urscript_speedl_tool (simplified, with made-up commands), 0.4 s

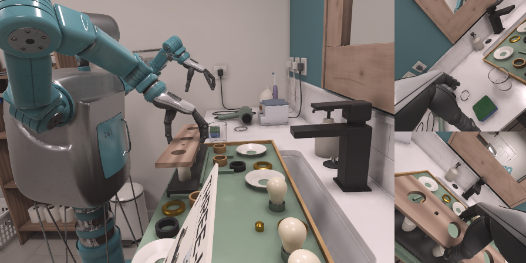R -54 216 683, 0 100 -1, 99 0 -13, 74, tips 15 5 125, 23 94 126, 6 94 125. L -3 141 1176, 0 100 0, -99 0 12, 96, tips 15 12 123, 21 -106 124, 4 -106 125. Base. Camera 368, -3 28 96, 100 9 0

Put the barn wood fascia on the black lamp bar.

right: speedl(in_tool([0.021, -0.014, 0.022, 0.00, 0.00, 0.00]), a=5)
right: rq_move(97)
right: set_thumb([0.000, 0.000, 0.000])
right: set_index([0.000, 0.000, 0.000])
right: set_middle([0.000, 0.000, 0.000])
left: speedl(in_tool([0.000, 0.000, 0.000, 0.00, 0.00, 0.00]), a=5)
left: rq_move(0)
left: set_thumb([0.000, 0.000, 0.000])
left: set_index([0.000, 0.000, 0.000])
left: set_middle([0.000, 0.000, 0.000])
set_base([0.000, 0.000, 0.000])
